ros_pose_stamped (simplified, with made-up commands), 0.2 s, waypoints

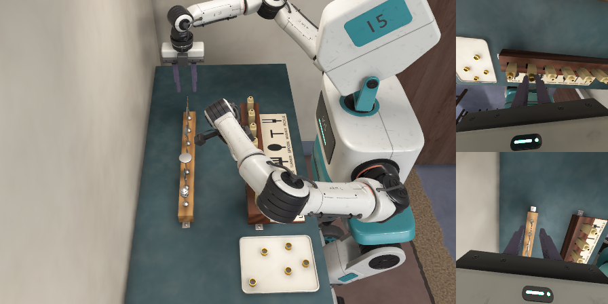R 541 -302 179, 0 0 -100, -100 0 0, 42. L 340 26 150, -36 -10 -93, 26 -97 0, 18. Base. Camera 438 804 1106, -2 -66 -75, -100 3 0
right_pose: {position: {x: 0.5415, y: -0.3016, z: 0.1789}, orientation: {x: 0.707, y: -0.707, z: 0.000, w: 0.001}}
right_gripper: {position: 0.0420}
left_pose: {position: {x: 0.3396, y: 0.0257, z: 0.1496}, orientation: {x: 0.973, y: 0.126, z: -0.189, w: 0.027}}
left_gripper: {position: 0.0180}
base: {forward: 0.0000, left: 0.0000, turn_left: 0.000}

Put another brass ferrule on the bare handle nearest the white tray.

right_pose: {position: {x: 0.5405, y: -0.3009, z: 0.1790}, orientation: {x: 0.707, y: -0.707, z: 0.000, w: 0.000}}
left_pose: {position: {x: 0.3356, y: 0.0259, z: 0.1496}, orientation: {x: 0.974, y: 0.124, z: -0.189, w: 0.026}}
left_gripper: {position: 0.0111}
base: {forward: -0.0006, left: 0.0000, turn_left: 0.000}
